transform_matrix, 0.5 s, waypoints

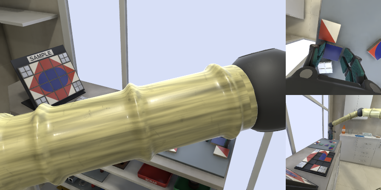R 668 -772 31, 0 0 -100, 34 94 0, 58. Camera -93 -598 630, 86 13 -50, 15 -99 1
matrix: -0.939 0.344 0.001 0.668 0.344 0.939 0.001 -0.772 -0.001 0.001 -1.000 0.031; gripper: 0.058

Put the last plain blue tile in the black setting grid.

matrix: -0.939 0.343 0.003 0.667 0.343 0.939 0.001 -0.773 -0.002 0.002 -1.000 0.030; gripper: 0.042
